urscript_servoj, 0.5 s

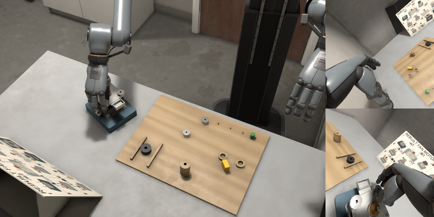R joints -17 79 -13 102 62 -28 18, 473 -521 117, -1 0 -100, 100 1 -1, 27, tips 17 25 123, 25 68 125, 6 68 125, -13 40 66. L joints 23 8 -24 124 10 -103 17, 520 62 316, 0 0 -100, -93 36 0, 96, tips 17 13 122, 29 -106 123, 6 -107 125, -18 -107 121. Torso joints 774. Base. Camera 1204 -131 1038, -62 -16 -77, -21 98 -3
servoj([-0.2965, 1.3873, -0.2213, 1.7767, 1.0769, -0.4940, 0.3161]) # right
rq_move(183) # right
set_thumb([0.017, 0.025, 0.123]) # right
set_index([0.025, 0.068, 0.125]) # right
set_middle([0.006, 0.068, 0.125]) # right
set_ring([-0.013, 0.040, 0.066]) # right
servoj([0.4094, 0.1354, -0.4256, 2.1570, 0.1797, -1.8008, 0.3028]) # left
rq_move(0) # left
set_thumb([0.017, 0.013, 0.122]) # left
set_index([0.029, -0.106, 0.123]) # left
set_middle([0.006, -0.107, 0.125]) # left
set_ring([-0.018, -0.107, 0.121]) # left
set_torso([0.774])
set_base([0.000, 0.000, 0.0000])

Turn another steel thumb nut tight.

servoj([-0.1003, 1.3573, -0.2014, 1.5401, 1.8633, -0.7847, -0.8718]) # right
rq_move(190) # right
set_thumb([0.017, 0.026, 0.123]) # right
set_index([0.025, 0.066, 0.125]) # right
set_middle([0.006, 0.066, 0.125]) # right
servoj([0.4114, 0.1344, -0.4266, 2.1539, 0.1794, -1.8004, 0.3039]) # left
set_base([0.000, 0.000, 0.0004])
